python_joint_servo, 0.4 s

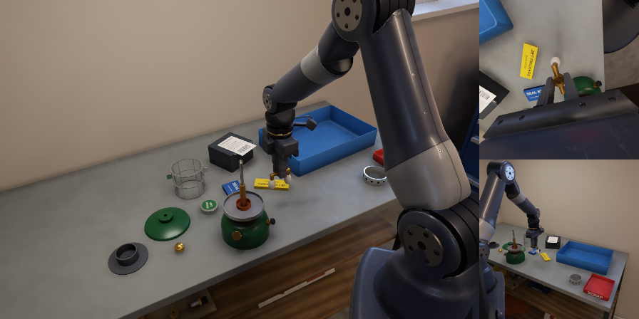R joints 43 41 89 0 51 -86, 392 -308 132, -1 0 -100, -69 73 1, 21. Torso joints 543. Base. Camera 232 449 710, 28 -77 -57, -95 -31 -6
arm.servo_j([0.747, 0.713, 1.553, -0.003, 0.882, -1.505])
arm.gripper.move(0.021)
torso.move(0.543)
base.move(0.000, 0.000, 0.000)

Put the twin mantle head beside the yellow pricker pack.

arm.servo_j([0.758, 0.857, 1.559, -0.006, 0.729, -1.513])
arm.gripper.move(0.016)
